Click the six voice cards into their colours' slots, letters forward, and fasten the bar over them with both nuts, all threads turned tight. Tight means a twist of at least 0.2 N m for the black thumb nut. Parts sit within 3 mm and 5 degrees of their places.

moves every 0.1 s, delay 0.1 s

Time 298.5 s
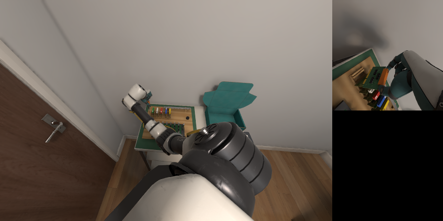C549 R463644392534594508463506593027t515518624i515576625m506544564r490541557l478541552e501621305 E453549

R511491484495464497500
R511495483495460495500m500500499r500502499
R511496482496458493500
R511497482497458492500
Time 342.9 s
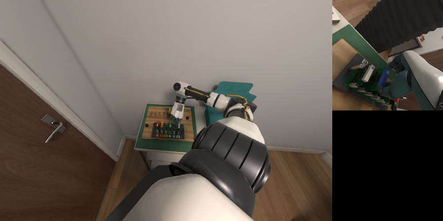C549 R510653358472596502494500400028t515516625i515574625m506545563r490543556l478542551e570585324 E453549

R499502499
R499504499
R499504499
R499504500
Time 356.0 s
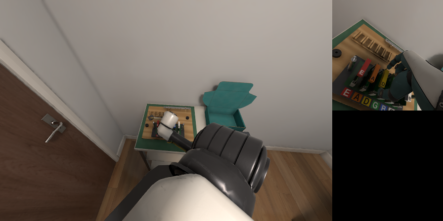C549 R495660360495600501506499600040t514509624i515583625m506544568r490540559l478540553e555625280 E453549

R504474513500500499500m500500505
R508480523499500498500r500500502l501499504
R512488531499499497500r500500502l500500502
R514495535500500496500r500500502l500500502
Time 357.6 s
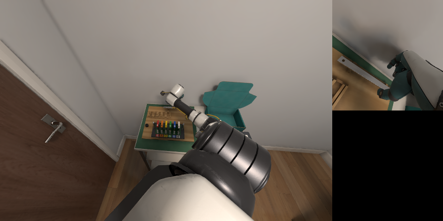C549 R518663412516599498506501600038t515510624i515583625m506543574r490540566l479539560e546613315 E453549

R499515498
hold
R499499498
hold
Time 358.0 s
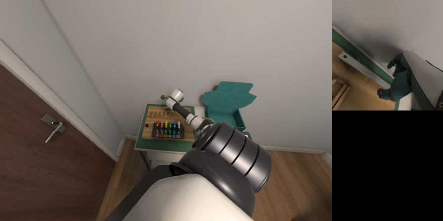C549 R518669412517599499505500600038t515510624i515583625m506543574r490540566l479539560e543614315 E453549

hold
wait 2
R500498498
hold
R501498499
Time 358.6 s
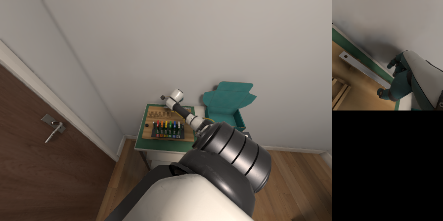C549 R518669411517599499505500600038t515510624i515583625m506543574r490540566l479539560e544614314 E453549

hold
hold
R499505499t500512500i500488500
R499512499500501500500
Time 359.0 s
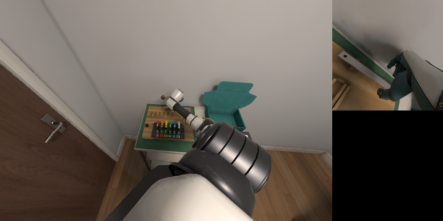C549 R518669412517599499505500600034t515513624i514580625m506543574r490540566l479539560e543615314 E453549

R498517499t500501500i500499500
R499516500t500504500i501496500m500500499r500500499l500500499
R499515499t500502500i500497500m500501500r500501500l500499500
R500511499i500496500r500500501
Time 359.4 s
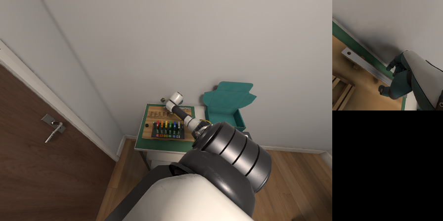C549 R518677412517599499506500600023t515520624i515572625m506543574r490540565l479539559e539616313 E453549

R500505499t500502500i500497500r500500501
Rt501508499i501492499m500500498r500500498l500501498
Rt500502500i500498500m500499500r500500499l500501500
Ri500502500m500500501r500500501
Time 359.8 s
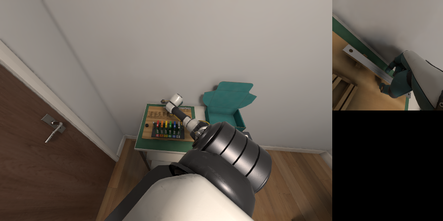C549 R518679412517599499506500600015t516525624i516567625m506544573r490540565l478539559e538617313 E453549

Rt499503501i499497501r500500501
Rt500504500i500496500
Rt500505500i500495500
Rt500505500i501494500
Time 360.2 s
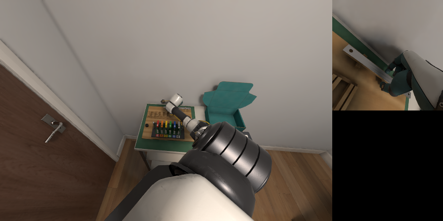C549 R518679412517599499506500600012t515528624i515565625m506544575r490540566l478539560e538617313 E453549

Ri500495500
Rt500504500i501494500
Rt500503499i500496499
Rt501511496i502489496m500500498r500500498l501500498
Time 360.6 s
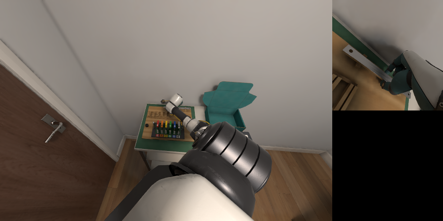C549 R518679412517599499506500600007t515531625i516561626m506544575r490540566l478539560e538617313 E453549

Rt502518494i503483493m500500497r500500497
R499497499t502520493i503481493m500500497r500500497l501500497
R499495499t502520493m500500497r500500497
R500486499i503482493m500500497r500500497l500500498
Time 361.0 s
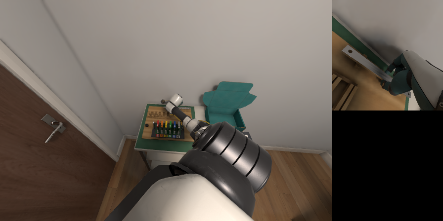C549 R517679412517599499506500600005t515532624i516559625m507544572r490540563l479540557e538617313 E453549

R500476499m500500497r500500497l500500498
R499464498m500500497r500500497l500500498
R499457496
R496456491m500500497r500501497l500501498
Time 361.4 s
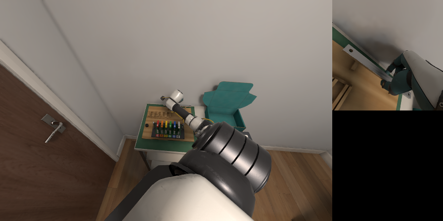C549 R517668411517599499506500600005t515532624i516559625m507544568r490540559l479540554e543615314 E453549

R494461484
R491470475m500500497l500501498
R488478469
R485487462i503481492m500501498r499501499l500501499
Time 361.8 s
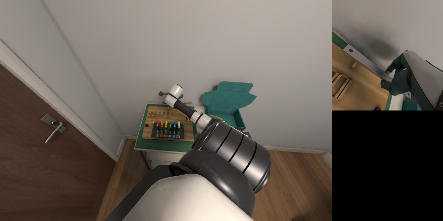C549 R514653402517599499506500600005t515532624i516559625m507544564r490541557l478541552e554611313 E453549

R484493458
R483497456
R483498457m500500499r500502499
R484499457
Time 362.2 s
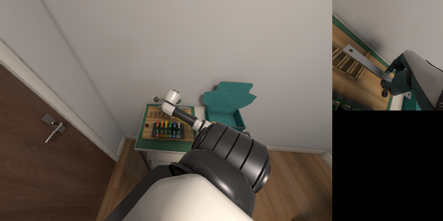C549 R507651384517599500506499600005t515532624i516559625m507545563r490542556l478542551e556616304 E453549

R484499459
R485500463
R486500466
R488501469
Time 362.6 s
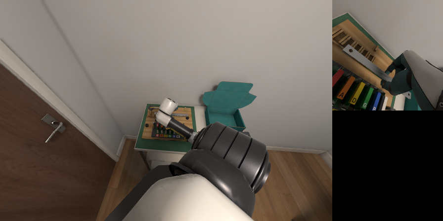C549 R502651368517599499506500600005t515532624i516559625m507545563r490543556l478542551e550624292 E453549

R489502471
R491507479
R494511487
R496508494
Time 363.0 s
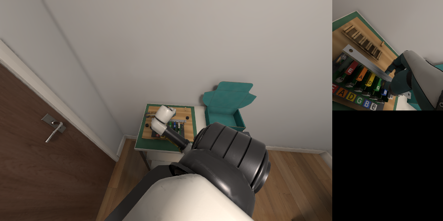C549 R499655359517599499506500600005t515532624i516559625m507545563r490543556l478542551e544629281 E453549

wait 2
R499499500
hold
R499499500
R500500500
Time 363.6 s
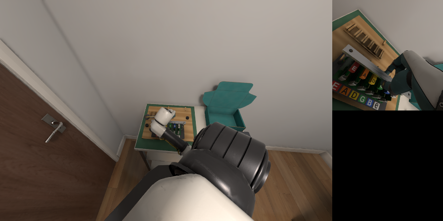C549 R498656359517599499506500600005t515532624i516559625m507545563r490543556l478542551e544629280 E453549

R500501500
R499503500
R499504500
R499504499
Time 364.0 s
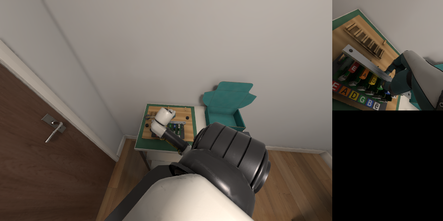C549 R498657359517599499506500600005t515532624i516559625m507545563r490543556l478542551e544629280 E453549

R499504499
R499504499
R499504500
R499503500
